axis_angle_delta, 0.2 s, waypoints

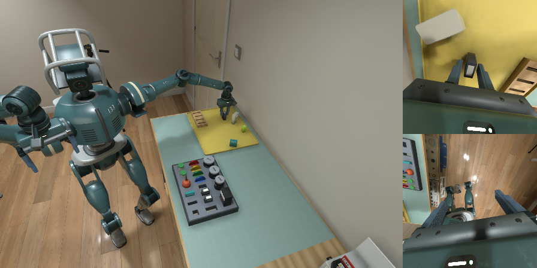R 355 -218 455, 0 0 -100, 0 -100 0, 110. L 184 783 50, 0 -1 -100, -37 -93 1, 34. Base. Camera 1002 -220 984, -54 52 -66, 68 73 2

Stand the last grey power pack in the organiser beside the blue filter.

left gripper: 1.6
base: 0.0 0.0 0.0
